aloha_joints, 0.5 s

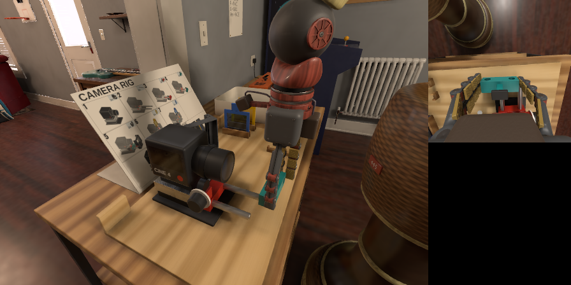R joints -23 16 35 102 -3 27 -134, 483 192 99, 1 -2 -100, 35 94 -1, 89. Torso joints 277. Camera 542 529 394, 17 -85 -50, -98 -17 -6
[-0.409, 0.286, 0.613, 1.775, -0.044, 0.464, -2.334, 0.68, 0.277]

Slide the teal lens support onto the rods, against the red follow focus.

[-0.449, 0.377, 0.628, 1.702, -0.031, 0.423, -2.325, 0.59, 0.277]
